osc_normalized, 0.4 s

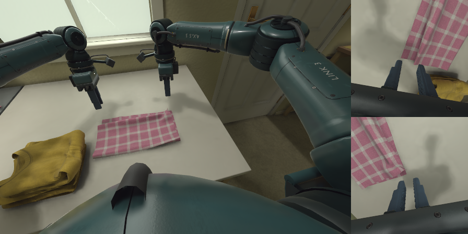R 540 -93 889, -14 0 -99, 98 -16 -13, 16. L 533 172 887, -25 0 -97, -96 -9 25, 30. Base. Head -14 48. Camera 105 -19 1229, 64 -16 -75, -24 -97 0

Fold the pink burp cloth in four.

[0.000, 0.000, 0.000, 0.000, 0.000, 0.000, 0.70, -0.050, 0.004, -0.033, -0.006, -0.048, -0.022, 0.45, 0.000, 0.000, 0.000, 0.000, 0.000]
